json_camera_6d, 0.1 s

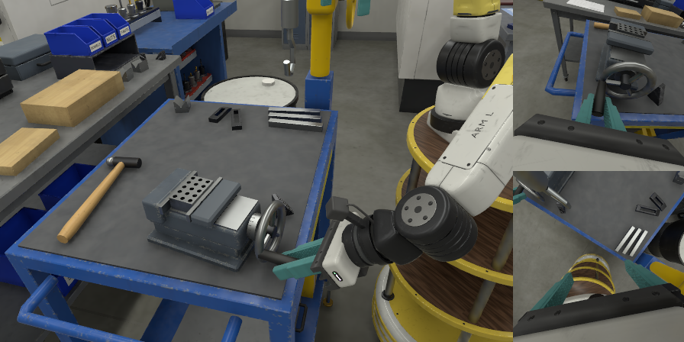R 185 -354 809, 6 81 58, -49 -48 73, 110. L 50 159 646, -65 36 67, 43 -55 72, 22. Camera 1475, -6 -81 -58
{"right": {"position": [0.185, -0.354, 0.809], "rotation": [-0.871, 0.326, -0.367, -0.487, -0.482, 0.728], "gripper": 0.110}, "left": {"position": [0.050, 0.159, 0.646], "rotation": [-0.623, -0.756, -0.200, 0.433, -0.546, 0.717], "gripper": 0.022}}

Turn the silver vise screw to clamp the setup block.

{"right": {"position": [0.186, -0.354, 0.808], "rotation": [-0.871, 0.325, -0.368, -0.487, -0.482, 0.728], "gripper": 0.110}, "left": {"position": [0.050, 0.134, 0.631], "rotation": [-0.622, -0.757, -0.199, 0.433, -0.544, 0.719], "gripper": 0.019}}
